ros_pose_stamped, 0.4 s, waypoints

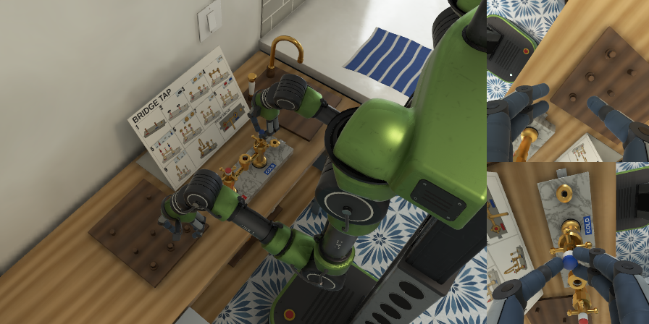R 472 -46 200, 5 6 -100, -99 9 -5, 10, tips 0 -13 145, 12 14 146, -12 12 146. L 441 342 173, 0 0 -100, 83 55 0, 46, tips 0 32 145, 12 -31 147, -12 -30 146. Base. Camera -10 644 1262, 35 -44 -83, -78 -62 0
right_pose: {position: {x: 0.4722, y: -0.0463, z: 0.2002}, orientation: {x: -0.674, y: 0.738, z: 0.005, w: 0.040}}
right_gripper: {position: 0.0096}
right_thumb: {thumb_x: 0.0000, thumb_y: -0.0135, thumb_z: 0.1447}
right_index: {index_x: 0.0115, index_y: 0.0143, index_z: 0.1459}
right_middle: {middle_x: -0.0115, middle_y: 0.0121, middle_z: 0.1465}
left_pose: {position: {x: 0.4407, y: 0.3420, z: 0.1729}, orientation: {x: -0.474, y: -0.880, z: 0.000, w: 0.000}}
left_gripper: {position: 0.0458}
left_thumb: {thumb_x: 0.0000, thumb_y: 0.0324, thumb_z: 0.1454}
left_index: {index_x: 0.0115, index_y: -0.0307, index_z: 0.1470}
left_middle: {middle_x: -0.0115, middle_y: -0.0303, middle_z: 0.1464}
base: {forward: 0.0000, left: 0.0000, turn_left: 0.000}

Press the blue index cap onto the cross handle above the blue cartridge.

right_pose: {position: {x: 0.4711, y: -0.0451, z: 0.1955}, orientation: {x: -0.674, y: 0.738, z: 0.008, w: 0.040}}
right_gripper: {position: 0.0000}
right_thumb: {thumb_x: 0.0000, thumb_y: -0.0029, thumb_z: 0.1405}
right_index: {index_x: 0.0115, index_y: 0.0057, index_z: 0.1422}
right_middle: {middle_x: -0.0115, middle_y: 0.0015, middle_z: 0.1426}
left_pose: {position: {x: 0.4409, y: 0.3415, z: 0.1729}, orientation: {x: -0.474, y: -0.880, z: 0.000, w: 0.000}}
left_gripper: {position: 0.0459}
left_index: {index_x: 0.0115, index_y: -0.0308, index_z: 0.1465}
left_middle: {middle_x: -0.0115, middle_y: -0.0310, middle_z: 0.1461}
